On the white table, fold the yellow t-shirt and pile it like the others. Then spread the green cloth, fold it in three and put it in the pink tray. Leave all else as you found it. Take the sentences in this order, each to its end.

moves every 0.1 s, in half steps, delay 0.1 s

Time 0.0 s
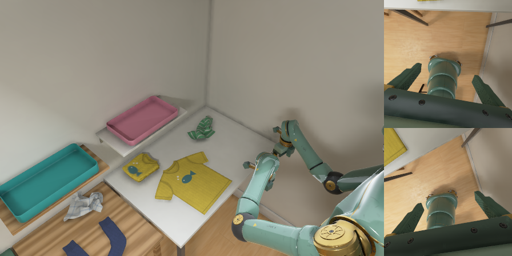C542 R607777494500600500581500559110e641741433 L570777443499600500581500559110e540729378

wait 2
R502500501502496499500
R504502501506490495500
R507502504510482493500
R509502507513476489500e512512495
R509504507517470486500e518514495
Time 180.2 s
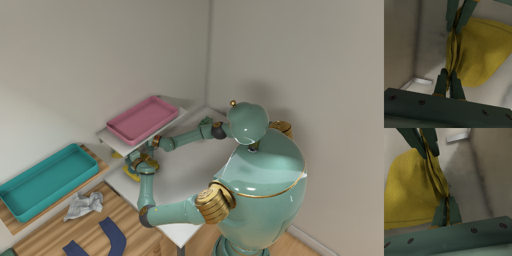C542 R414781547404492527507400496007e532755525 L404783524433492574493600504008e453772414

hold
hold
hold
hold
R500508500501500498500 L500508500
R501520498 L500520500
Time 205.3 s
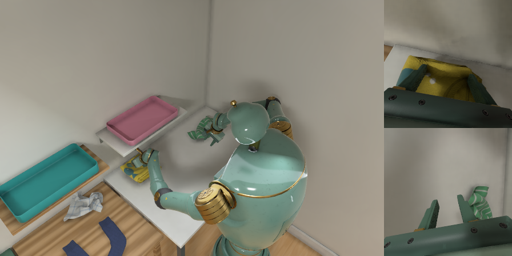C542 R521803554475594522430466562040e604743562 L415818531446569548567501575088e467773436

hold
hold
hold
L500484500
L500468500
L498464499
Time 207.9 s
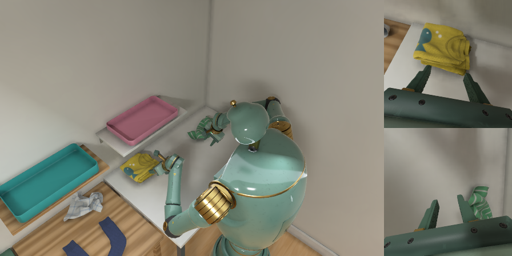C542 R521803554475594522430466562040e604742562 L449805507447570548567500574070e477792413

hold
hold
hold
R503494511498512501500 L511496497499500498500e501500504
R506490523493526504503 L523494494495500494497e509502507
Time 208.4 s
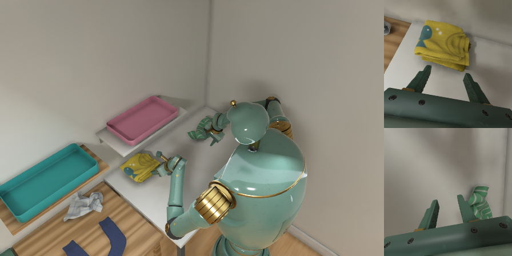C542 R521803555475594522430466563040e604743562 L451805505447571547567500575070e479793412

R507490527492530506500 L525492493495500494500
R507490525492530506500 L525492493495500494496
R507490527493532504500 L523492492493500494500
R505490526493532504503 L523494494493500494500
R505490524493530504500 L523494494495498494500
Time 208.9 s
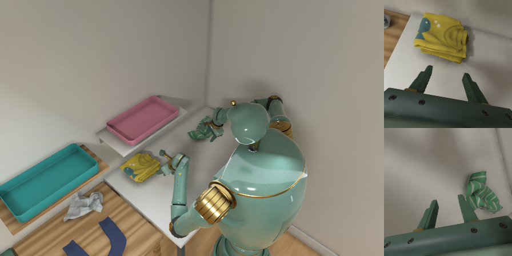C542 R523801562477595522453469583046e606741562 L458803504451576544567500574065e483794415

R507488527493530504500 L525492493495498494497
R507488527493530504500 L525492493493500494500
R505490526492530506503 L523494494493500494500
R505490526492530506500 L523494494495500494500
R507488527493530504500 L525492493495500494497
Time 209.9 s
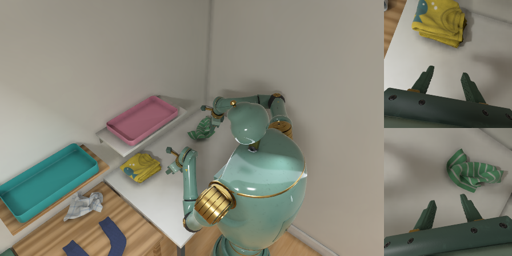C542 R526795576480596520510482598052e609737562 L471799500460584536567500574056e498797422

R505490524494528505500 L524494495493498494500e521496514
R504494514497518503500 L516494496497500495500e484496504
Le446492493
R500498500500500500500 Le428488490
Le422480490
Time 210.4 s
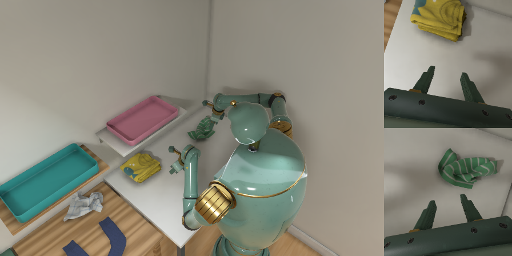C542 R526794581480596520526486595052e609736562 L475798499463587534566499575056e497796424

Le417472493
L500498500500500500500e412464494
Le412454495
Le413446498
L500500500e414436502
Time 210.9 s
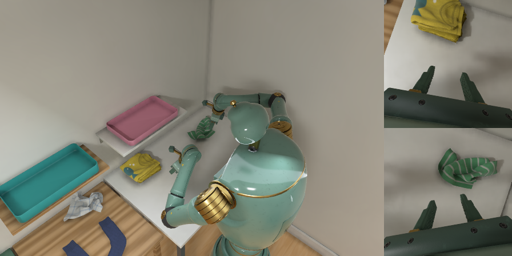C542 R527794581480596520526486596052e609736562 L475798499462586533566500575056e475787422

Le419428506
L500498500e429424509
R500498500500500500503 Le437420511
R502496509498510501500 L507496498499502496500e459442511
R505492518494524505504 L516494494495502494497e487472511
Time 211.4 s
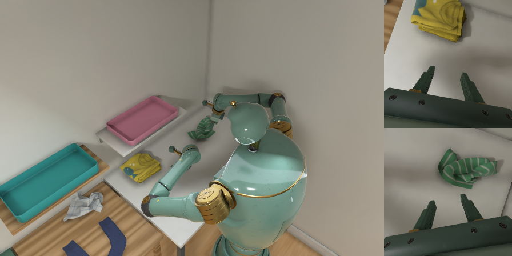C542 R527794581481596520527486595055e609736562 L475798499462587533566500575056e455769424

R507490525493530504500 L525492493493500494500
R507488527493530504500 L527490493495500494500
R505490524492530506500 L525492493496500493500
R505488524492530506503 L523492492494500492497
R505488526493530504500 L523492492493500494500
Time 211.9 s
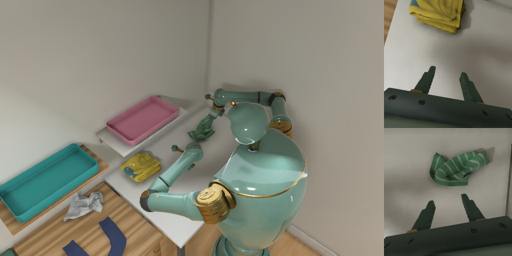C542 R528791587481597518550494586057e609735562 L481797497467590530567499575053e453764427

R505490524493530504500 L523494492495500494500
R503492518495520503500 L516496496497500497500
R502496507498508501500 L507496498
R500498500 L502498499
hold
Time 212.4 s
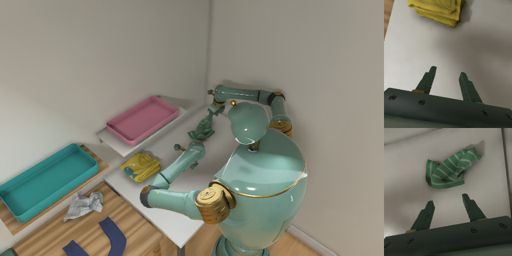C542 R529789592482597516567500574060e608734562 L485795496471592526567500575050e453761430

R500500500502500501495
R501514504501500498500
R503532511497500495496
R504542516495500494500
R506544516495500494496
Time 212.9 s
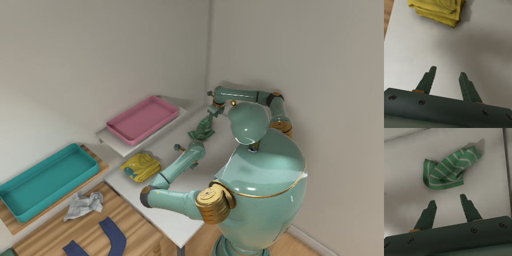C542 R529794594484598515567500574051e607736562 L485795496471592526567500575050e453761430

R506542514495500494500
R504542514495498494495
R504542516495500494500
R504542516495500494496
R506542516495500494500
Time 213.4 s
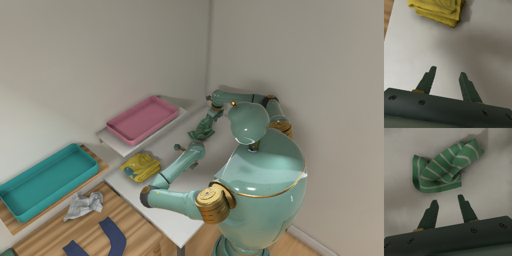C542 R530806599489599510567500575038e601740562 L485795496471592526567500575050e453761430

R504540516497500495496
R504542516497500495500
R504542516495500494496
R504542516495500494500
R504540514497500495500
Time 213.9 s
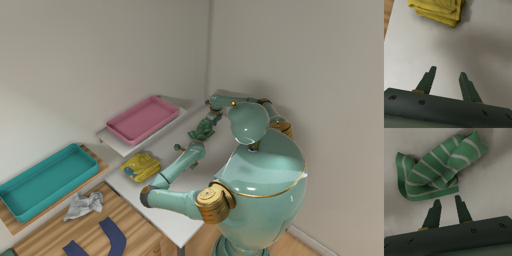C542 R531817603494600506566500575031e594746561 L485795496471592526567500575050e453761430

R504526509499500498500
hold
hold
hold
R500508500
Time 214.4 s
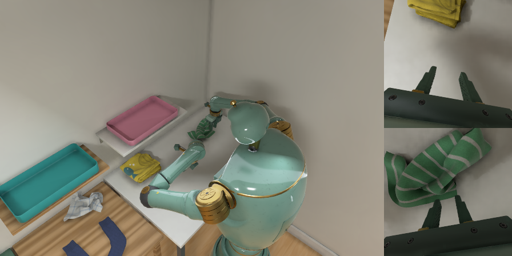C542 R532823605496600504566500575031e589749560 L485795496471592526567500575050e453761430

R499516502499500498500
R500520500
R500520500
R500518500
R500518500498502499500
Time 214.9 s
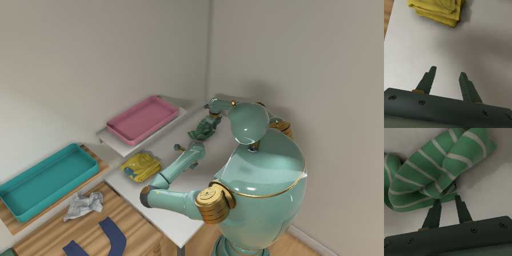C542 R532828605497600503566500575031e586751560 L485795496471592526567500575050e453761430

R500520500499502498500
R500518500
R500510500
R502502501500500500500
hold
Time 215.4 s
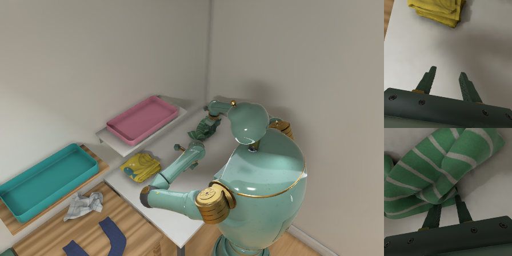C542 R532832606498600502567500574031e583753558 L485795496471592526567500575050e453761430

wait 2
R501502498
R501504498
R500504500
R500506500
hold
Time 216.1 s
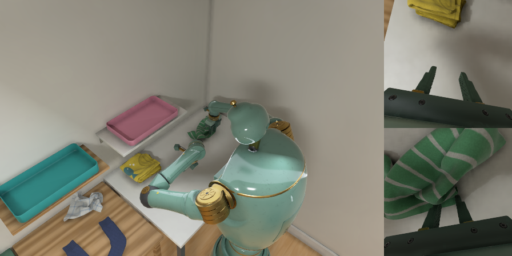C542 R532832606498600502567500574031e582753558 L485795496471592526567500575050e453761430

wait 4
R500504500
hold
hold
R501504498500500500496
R499504498
R497506495500500500493
R497506495
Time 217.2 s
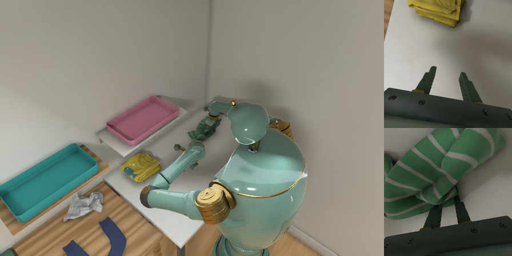C542 R532832606498600502567500574027e582753558 L485795496471592526567500575050e453761430

R497504495500500500497
R497506495
R497506495500500500496
hold
R497504495500500500497
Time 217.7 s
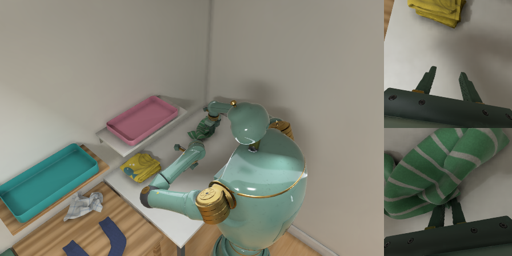C542 R531832605498600502567500574015e582753558 L485795496471592526567500575050e453761430

R497506495
R497506495500500500494
R494506492500498500494
R494506492
hold
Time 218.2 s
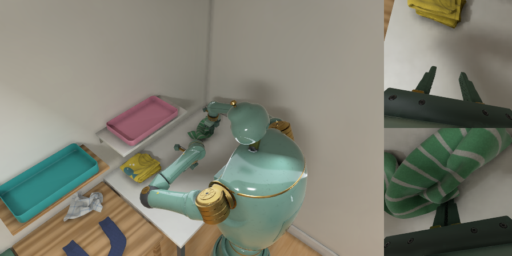C542 R530832604498600502567500574003e582754558 L485795496471592526567500575050e453761430

hold
hold
R501494498 L501498496
R501480496 L500496492500502500500
R502464494501492502495 L499492489502512501500
R504454487501484502500 L498490487505524504500
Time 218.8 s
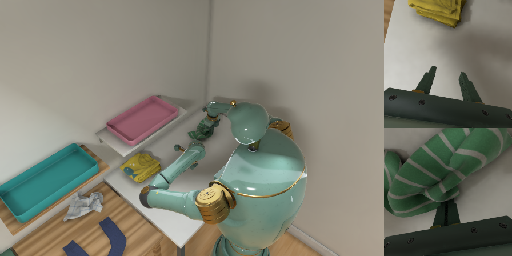C542 R530831603498600502566500575003e584753558 L485795495471592526567500574050e453761430

R505446476501482502500 L496492484507530504500
R507438469503480505500 L494492486507532504500e494526455
R509434461503480505500 L492490483507532506500e495524453
R510432457501480504500 L493490481507532506500
R508434457499480504500 L494492484507530504500
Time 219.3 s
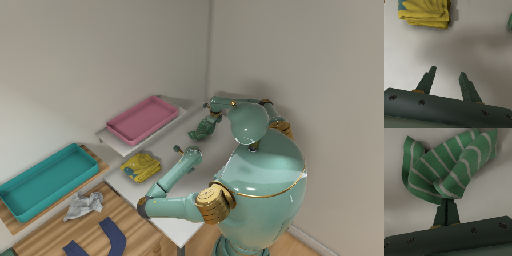C542 R531816596494600505553499585002e597746561 L484793491476589539584499554050e451766419

R506438458499480504500 L496492486507530504500
R503444461499478502500 L496492486505526504500
R502446463500478500500 L497494489505522504500
R500448463498478499500 L499496489505520504500
R499450460498476499500 L499494487505520504500
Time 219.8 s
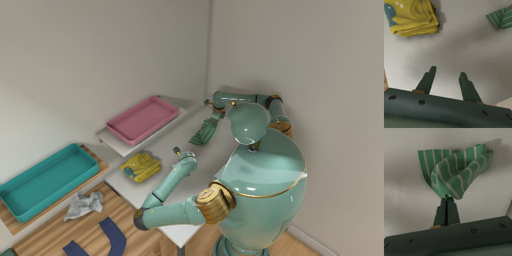C542 R532800586491599504536499593002e606739562 L483791488485586549595500530050e449768408

R499450460498476499500 L501494488503520503500
R499452460498476499500 L501494490503520503500
R497454460500476500500 L501494490505522504500
R496452457500476500500 L501494490505522504500
R494452457498478499500 L501494488505520504500
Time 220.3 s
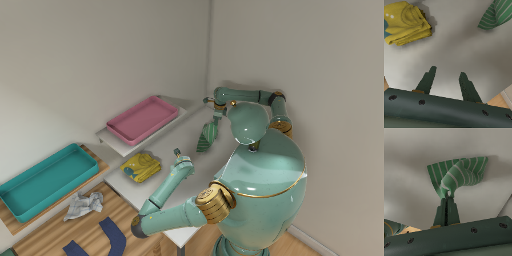C542 R532786575490599502514500599002e609734562 L483789485492584554599503510050e447767399

R494454457498476499500 L501494490503520503500
R494456457500476500500 L500496492503520503500
R494456457500478500500 L502496492505520504500
R494456457498476499500 L503494490505520504500
R494456457498476499500 L502494492506520502500
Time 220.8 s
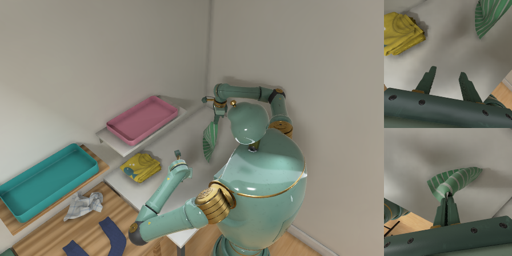C542 R530774563490599500492499600002e607730563 L483788482500581558599506491050e446766392

R494458457500478500500 L502496494504520501500
R494458457501478498500 L502496494503520503500
R494458457501476498500 L502494494505520504500
R493458459504474499500 L504494495505522504500
R493460459506474500500 L503496497505522504500
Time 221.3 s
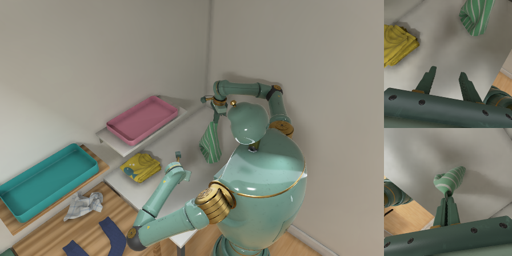C542 R529764552491600498473499596002e603725564 L483787481509579560596509474050e446763386

R493460459505476497500 L503496497503520503500
R494460457505476497500 L504494495503520503500
R494462457505476497500 L503494497505520504500e501500488
R494462457504476499500 L503494497505520504500
R491460458506474500500 L504496495503520503500
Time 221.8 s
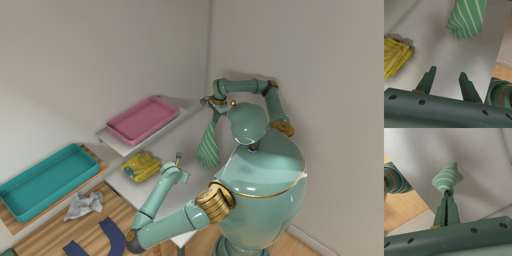C542 R527752540492600502449495586002e595717564 L484786480520577561588514455050e446762382

R491462458507474498500 L503494497503520503500
R492464456505476497500 L503496497505520504500
R490464455504476499500 L502496499505522504500
R491466458504476499500 L502496499503520503500
R495478474502484499500 L502496499502512501500
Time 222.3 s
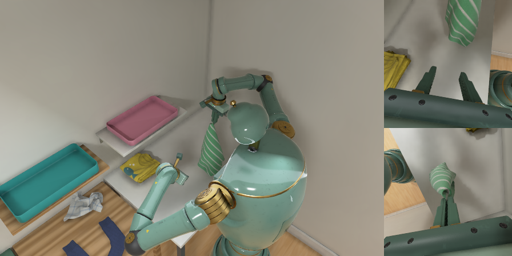C542 R524742528493600506431491571003e586708562 L485785479529575559577519439050e445761380

hold
hold
hold
hold
hold
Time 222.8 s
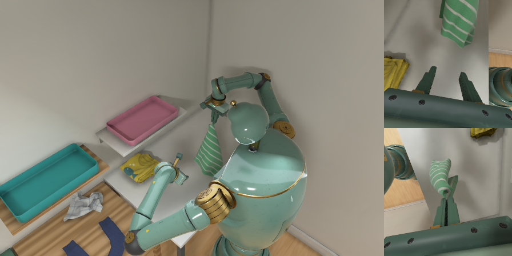C542 R523739525493600506426490566003e583706561 L485784479532575558573519435050e445760380

hold
hold
hold
hold
hold
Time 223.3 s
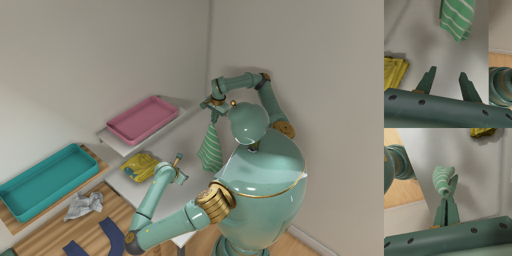C542 R523739525493600506426490566003e583706561 L485784479532575558573519435050e445760380

hold
hold
hold
hold
hold
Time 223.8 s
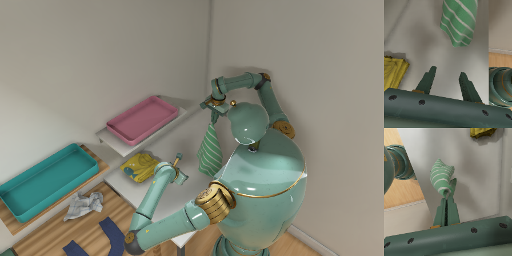C542 R523739525493600506426490566003e583706561 L485784479532575558573519435050e445760380

hold
hold
hold
hold
hold
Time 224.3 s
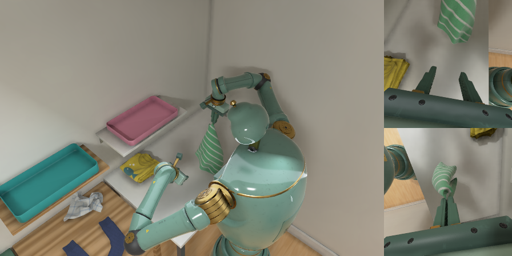C542 R523739525493600506426490566003e583706561 L485784479532575558573519435050e445760380

hold
hold
hold
hold
hold
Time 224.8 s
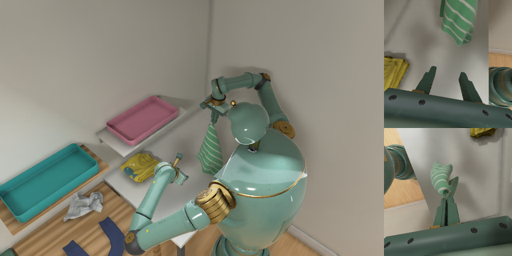C542 R523739525493600506426490566003e583706561 L485784479532575558573519435050e445760380

hold
hold
hold
hold
hold
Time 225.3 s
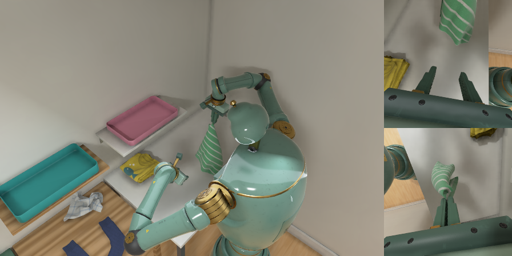C542 R523739525493600506426490566003e583706561 L485784479532575558573519435050e445760380

hold
hold
hold
hold
hold
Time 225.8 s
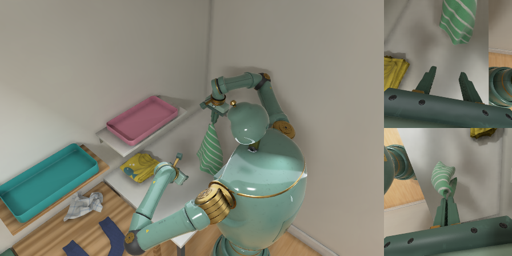C542 R523739525493600506426490566003e583706561 L485784479532575558573519435050e445760380

hold
hold
hold
hold
hold
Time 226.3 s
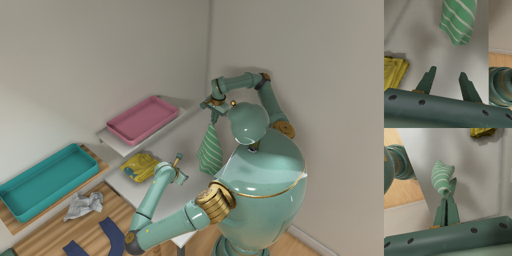C542 R523739525493600506426490566003e583706561 L485784479532575558573519435050e445760380

hold
hold
hold
hold
hold
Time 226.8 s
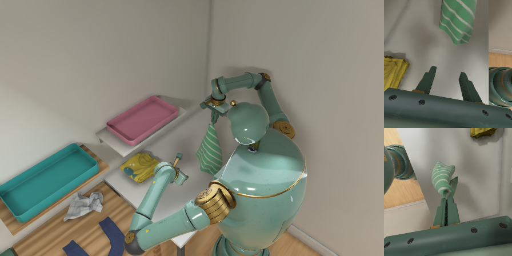C542 R523739525493600506426490566003e583706561 L485784479532575558573519435050e445760380

hold
hold
hold
hold
hold
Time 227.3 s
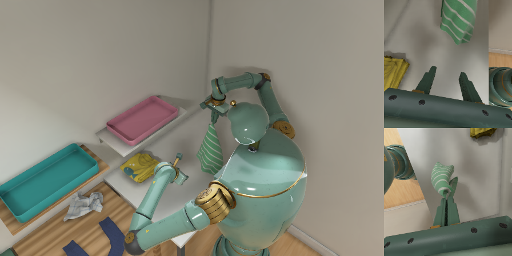C542 R523739525493600506426490566003e583706561 L485784479532575558573519435050e445760380

hold
hold
R502498501500488500500 L499500502503500497500
R502498501500476500500 L499502504504500495500
R502498501501472498500 L499502504504500493500
R504498501501474498500e504496499 L499502504504500493500
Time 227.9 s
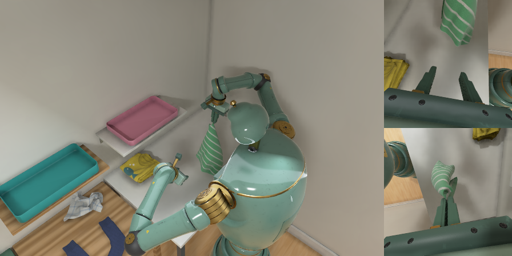C542 R524739525493600506422491562003e583707562 L485784479533574559574519435050e445761380

R504498501501474498500 L499502504504502493500
R504498501501472498500 L501502502504502493500
R502498501501472498500e504500501 L499502504502500492500
R502498501501474498500 L499502504502500492500
R504498501501474498500e506500502 L501502504504500493500
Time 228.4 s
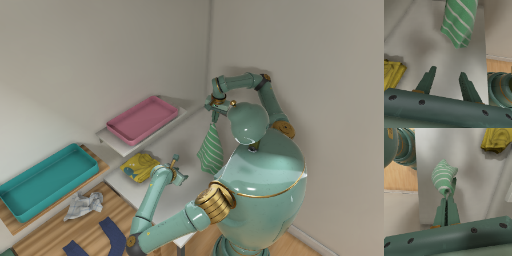C542 R524739525493600505407492537003e584707562 L485785481539569561575515435050e447762378

R504498501499472498500 L499502504504500493497
R503498503499472498500e504502501 L499500504504502493500
R503498503500472500500e506498500 L499502504505502491500
R504498501500472500500 L499502504505500491500
R504498501501472498500 L501500504504500493500
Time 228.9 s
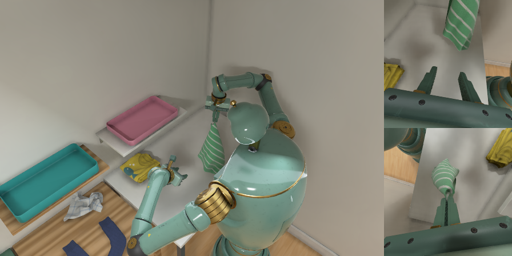C542 R525738526494600503401494512003e585707562 L485786482545563563575512435047e448764377

R504498501501474498500e504494499 L501502504504500493500
R502498501501474498500 L499502504504500493500
R504498501501472498500 L499502502504502493500
R504498501499472498500e504496499 L499502504502502492500
R503498503499472498500 L499502504502500492500
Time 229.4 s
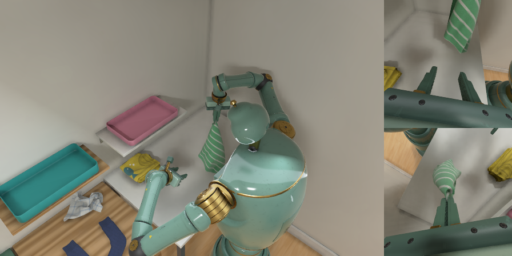C542 R526738526495600502401495489003e586707562 L484786483549558565575509435047e449765376

R503498503500472500500e502498499 L501500504504500493500
R504498501500474500500e506496500 L501502504504500493500
R504498501501474498500 L499502504504500493500
R504498501501472498500e502494499 L499500504504500493500
R504498501501472498500 L499502504504502493500
